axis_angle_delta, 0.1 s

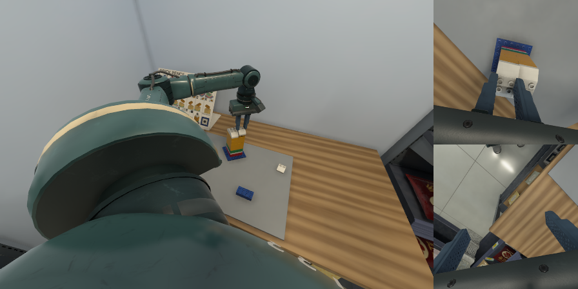R 346 -102 388, 0 0 -100, 0 100 0, 110. L 428 480 177, 0 0 -100, -97 26 0, 24. Base. Head 60 43. Camera 70 72 573, 36 63 -69, 87 -50 0

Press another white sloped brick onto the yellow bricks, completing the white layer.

right position: 0.0 0.0 0.0
left position: 0.0 0.3 -0.3; rotation: -0.36 0.22 0.91 1.2; gripper: 0.0
base: 0.0 0.0 0.0
head: -0.1 0.0
